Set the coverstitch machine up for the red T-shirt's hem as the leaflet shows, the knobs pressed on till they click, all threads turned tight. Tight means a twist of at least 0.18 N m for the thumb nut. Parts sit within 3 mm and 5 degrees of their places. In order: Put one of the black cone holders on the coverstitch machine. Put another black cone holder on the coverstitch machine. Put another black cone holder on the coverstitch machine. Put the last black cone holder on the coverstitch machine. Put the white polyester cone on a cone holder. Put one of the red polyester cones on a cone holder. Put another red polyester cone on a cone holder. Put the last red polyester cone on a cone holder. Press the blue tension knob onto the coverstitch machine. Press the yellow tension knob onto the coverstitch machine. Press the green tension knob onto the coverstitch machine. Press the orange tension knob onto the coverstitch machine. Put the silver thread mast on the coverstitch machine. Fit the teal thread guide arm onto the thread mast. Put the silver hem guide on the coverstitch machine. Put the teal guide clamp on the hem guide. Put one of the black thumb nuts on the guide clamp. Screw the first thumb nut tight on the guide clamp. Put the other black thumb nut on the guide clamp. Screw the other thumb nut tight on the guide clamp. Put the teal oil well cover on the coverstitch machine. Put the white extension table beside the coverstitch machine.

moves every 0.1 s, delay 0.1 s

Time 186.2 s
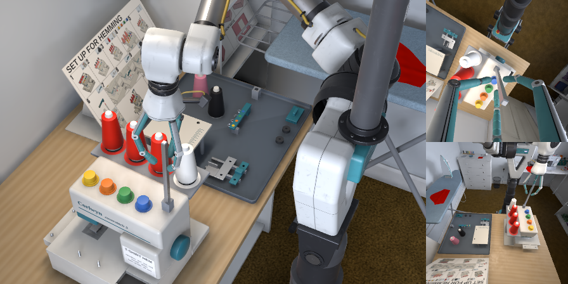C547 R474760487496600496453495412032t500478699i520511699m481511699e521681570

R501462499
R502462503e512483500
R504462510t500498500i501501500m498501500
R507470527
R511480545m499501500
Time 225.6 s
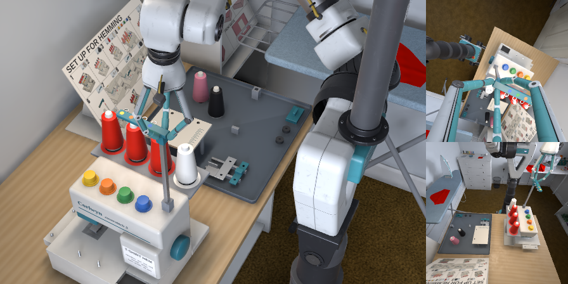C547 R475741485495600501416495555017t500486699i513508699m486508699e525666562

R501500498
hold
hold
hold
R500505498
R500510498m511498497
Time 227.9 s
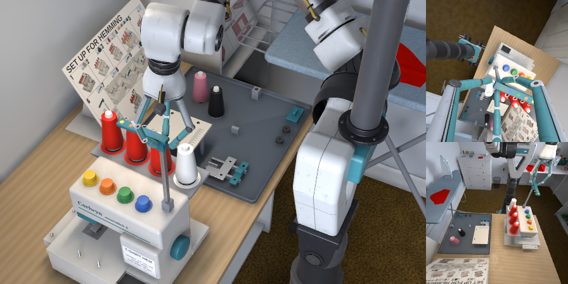C547 R475745485495600501416495555030t500479699i518511699m481511699e524668563

R495472524t500490500i508505500m492505500
R491479542t500491500i508504500m492505500
R488493557500500499500e525514532
R487511563i502501500m498501500
R489527563
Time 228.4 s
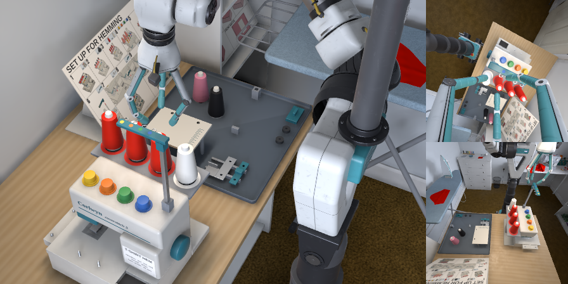C547 R472740501495600501416495555050t500469699i527516699m473516700e532671572

R494539558501500499500
R500548553
R505554548501500499500
R509558543e526537530
R513561540e527536527
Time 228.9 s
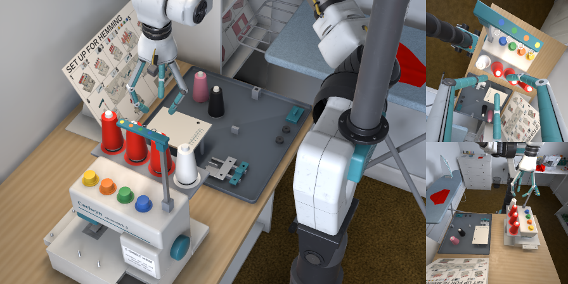C547 R471758523497600501416497555050t500469700i527516699m472516700e540685585

R516562536
R518562534500499499500
R520563531
R521564530
R523564528e530538517
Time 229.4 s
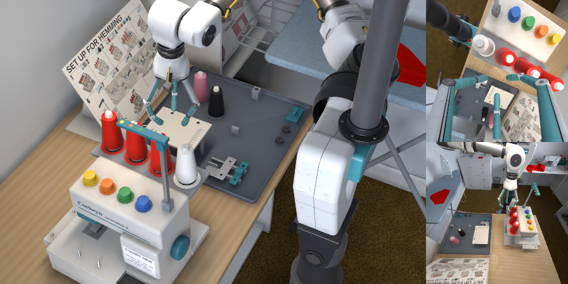C547 R478784538498600501416498554050t500469700i527516699m472516700e550700594

R524564528500500499500e531535515
R525564527e530533512
R525565526
R525565526
R526564525
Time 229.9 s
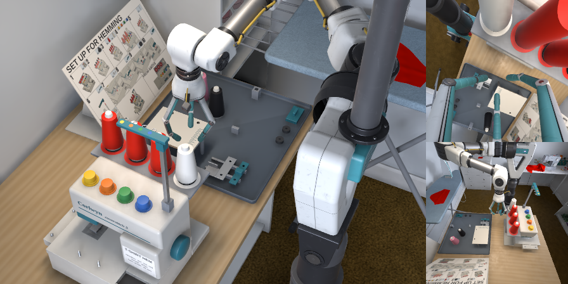C547 R488810549499600500416499554050t500469700i527516699m472516700e561714599

R527564525500500500500
R527565524e525529503
R527565524500500499500e522525502
R526564523e520524501
R526562522e518523500
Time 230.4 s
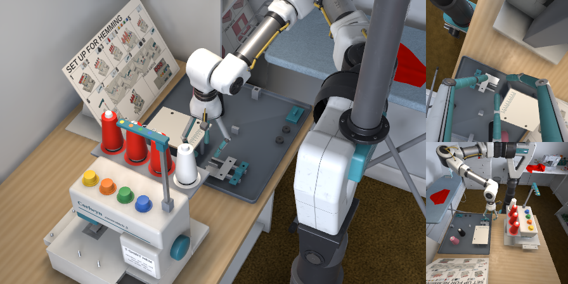C547 R498836559500600500416500554050t500469700i527516699m472516700e570725600

R523556519
R518545514
R512531508
R506516503
R503506500501499500500
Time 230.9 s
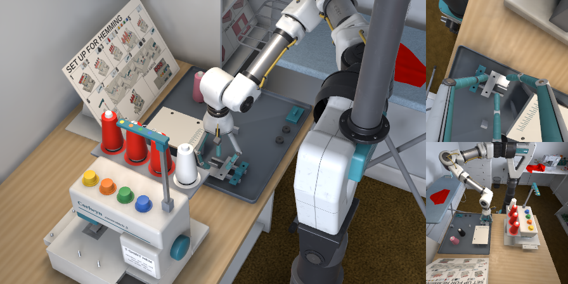C547 R505854565500600500416500554050t500469700i527516699m472516700e574732600

R501501499
hold
R500499499500500500500
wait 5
R500498499
hold
hold
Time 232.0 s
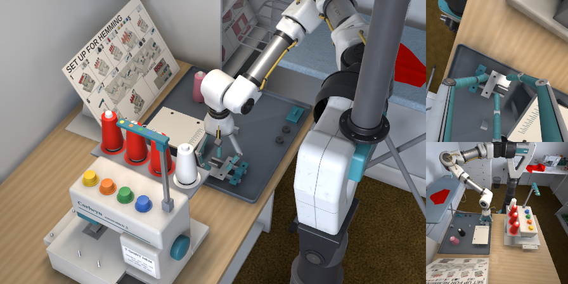C547 R505854565500600500416500554050t500469700i527516699m472516700e574732600

R500506499
R500514498e501514498
R501524498
R500529498
R501527499
R500521499
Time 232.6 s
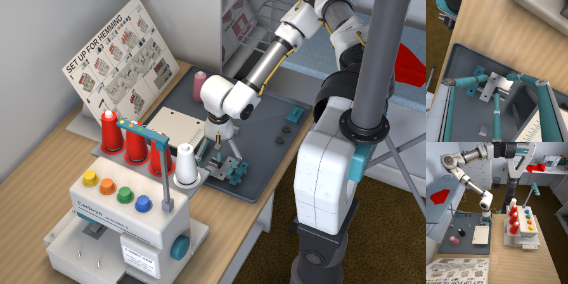C547 R505862565501600500416500554050t500469700i527516699m472516700e572738599

R500515499
R500511499
R500506498
hold
hold
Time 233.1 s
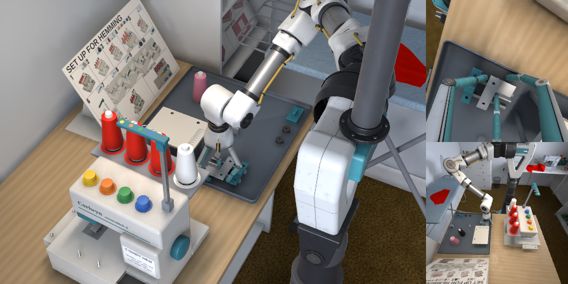C547 R505867565500600500416500554050t500469699i527515699m472515699e571741598

R501497499t500499500
R501492498i501501501
hold
R500493498
R500496499
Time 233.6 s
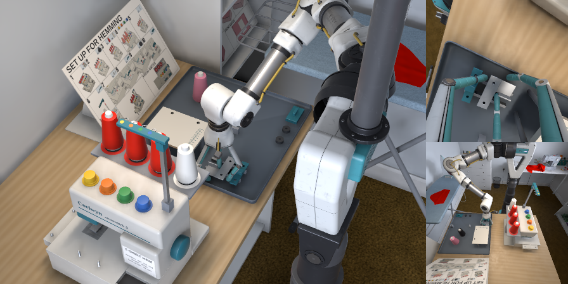C547 R505866565500600500416500554052t500468699i528516700m472516700e572740598

hold
hold
Rt500503500i497498500m503499500
Rt500505500i495497500m505498500
Rt500505500i495497500m504497500
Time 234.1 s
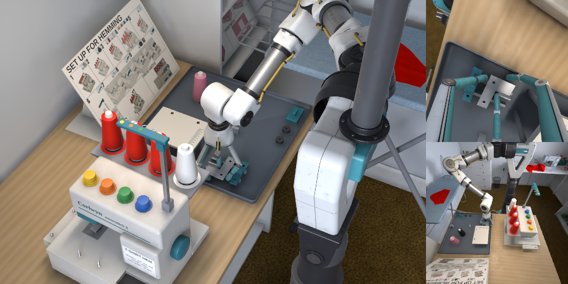C547 R505865565500600500416500554045t500471699i525515700m475515700e572740598

Rt500505500i495497500m504497500
Rt500505500i495497500m504497500
Rt500499500i495497500m505497500
Rt500503499i495498498m505497498
Rt500508498i491495497m510494497
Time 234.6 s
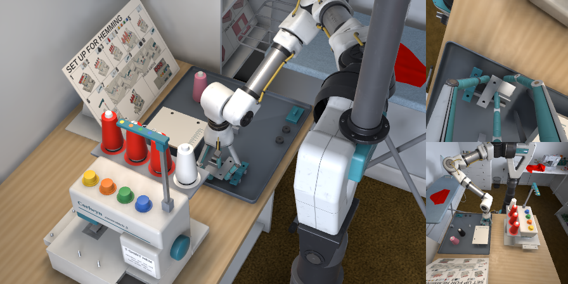C547 R505865565500600500416500554038t500473700i521511700m477513700e572740598

Rt500509498i490496497
Rm511494497
Rm510494497
hold
hold
R501489499
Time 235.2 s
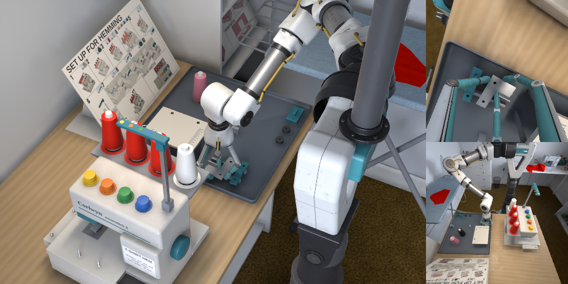C547 R505866565500600500416500554036t500476699i520511700m477513700e572740598

R502480500
R509469507500505500500
R518464514500511500500
R527464523500517500500e547477504
R533468529500521500500e552479501
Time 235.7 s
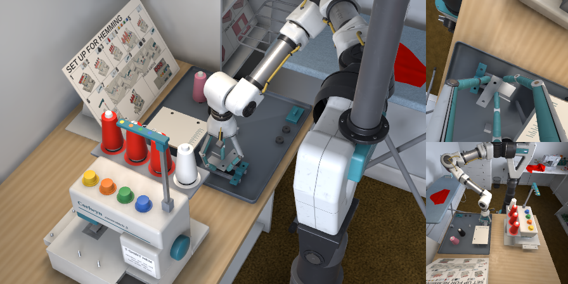C547 R510854570500600500422500563036t500476699i520511700m477513700e581734600

R536475532500524500500e553482498
R536480533500525500500i490497497
R535484533500525500500
R535485533500525500500
R535486532501525499500
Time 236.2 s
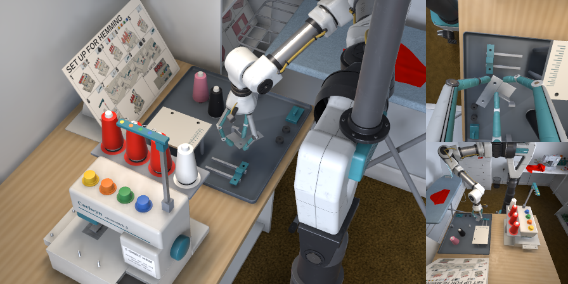C547 R523847582500600500445500584036t500476699i519512699m477513700e601728598

R536486532501525499500
R536486533501525499500
R538486535500525500500
R540486538500524500500m512495497
R540487538500522500500
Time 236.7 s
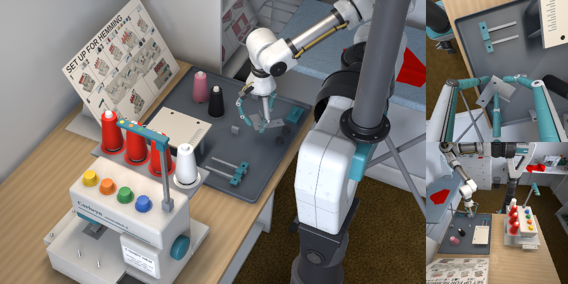C547 R538842597500600500477500597036t500476699i519512699m477513700e618724592

R534492532501516500500
R525497523
R515500512
R507500505
hold
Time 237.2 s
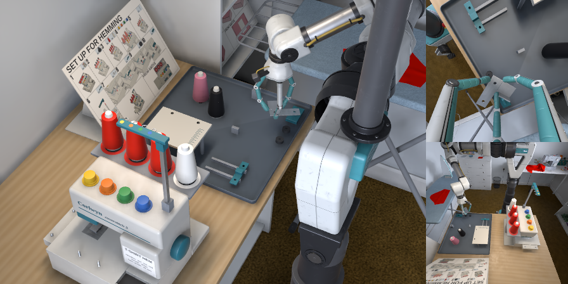C547 R548841606500600500491500600036t500476699i519512699m477513700e626722589

hold
hold
hold
B499504500
B498510500
Rt499505499i491497498 B496519500
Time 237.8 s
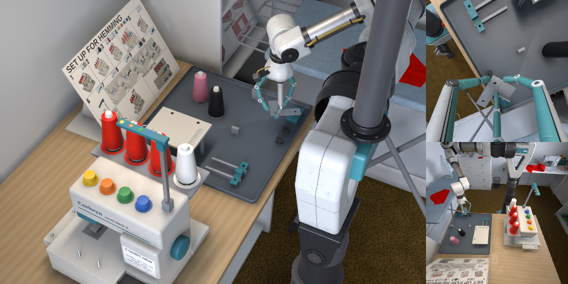C547 R548842605500600500491500600036t500476699i519512699m477513700e626722587

B495527499
R499496495 B493534499
B491540499
B489547499
B489553499
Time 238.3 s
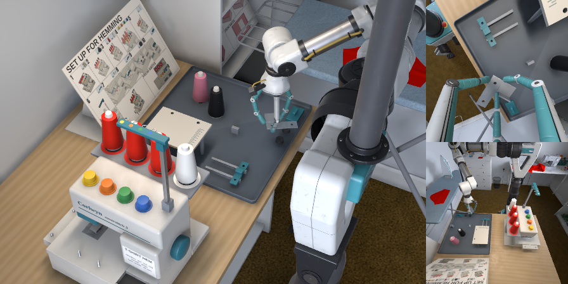C547 R543841587500600500491500600036t500476699i520512700m477513700e621722569

B488557499
B486562499
B485566498
B485570498
B485572498
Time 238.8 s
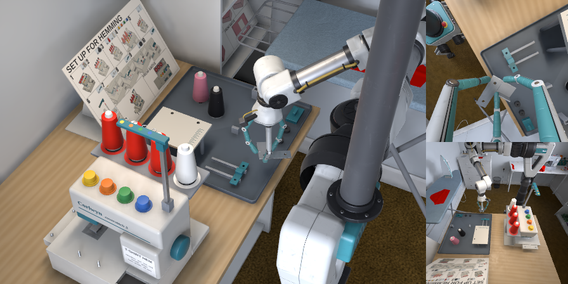C547 R535841555500600500492500600036t500476699i520512700m477513700e613722537

B484573499
B484574499
B484574498
B484574498
B484572498
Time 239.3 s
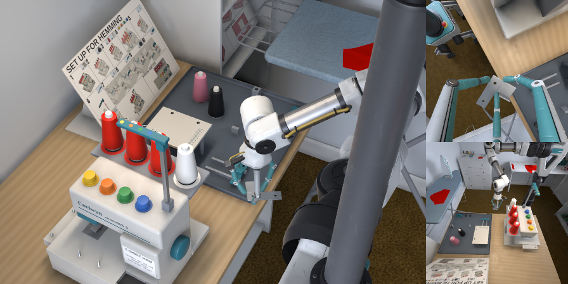C547 R525841518500600500492500600036t500476699i520512700m477513700e603722499

B485569499
B486565499
Rt499504499i491498498m512495496 B487561499
B488557499
B489552499
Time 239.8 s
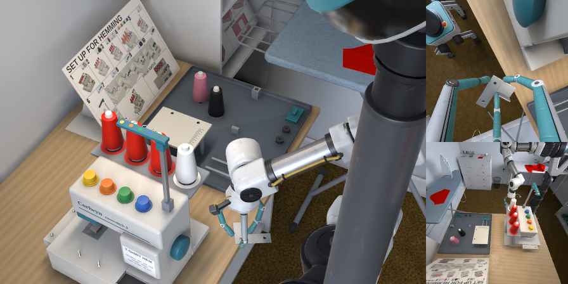C547 R516841485500600501493499600036t500476699i520512700m477513699e594722467

B490546499
B491539499
B493532499
B495524499
B496517499
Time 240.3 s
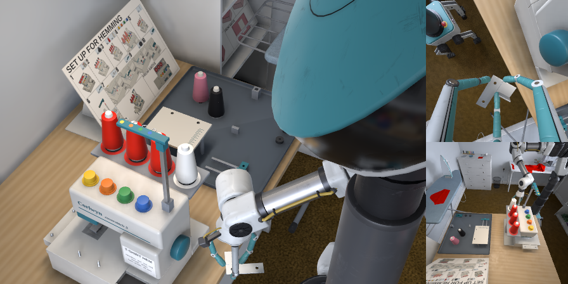C547 R511841466500600501493499600036t500476699i520512700m477513699e589722447

B498509500
hold
hold
hold
hold
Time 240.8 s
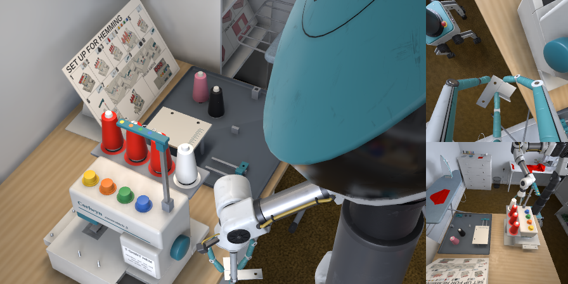C547 R511841465500600500493500600036t500476699i520512700m477513699e589722445

R499497497500500500500
hold
hold
hold
hold
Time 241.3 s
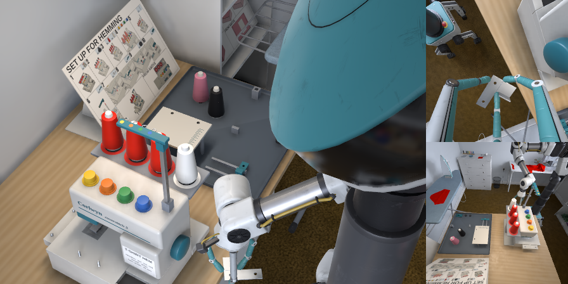C547 R511841464500600500493500600036t500476699i520512700m477513699e588722445

hold
R497489496
R492480493500501500500
R479471485500504500500
R466468477500506500500
R452469471500508500500
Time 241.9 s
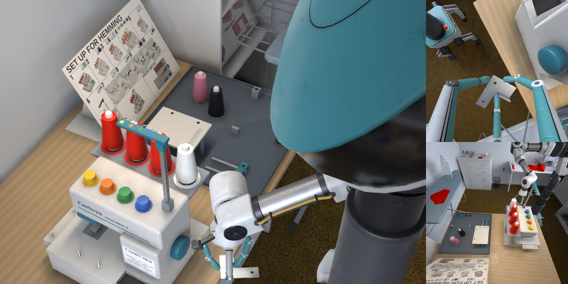C547 R503833460500600500497500600036t500476699i520512700m477513699e587722446

R444472468500509500500
R439476467500510500500
R437479468500511500500
R435482472500511500500
R433484476500512500500e437502517
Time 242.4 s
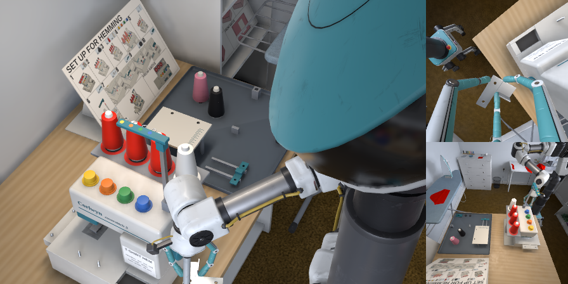C547 R481825450500600500510500600036t500476699i520512700m477513699e569724454

R432488484500512500500e434500514
R430490492500512500500
R431494504500512500500
R432497515500512500500
R436501527500513501500
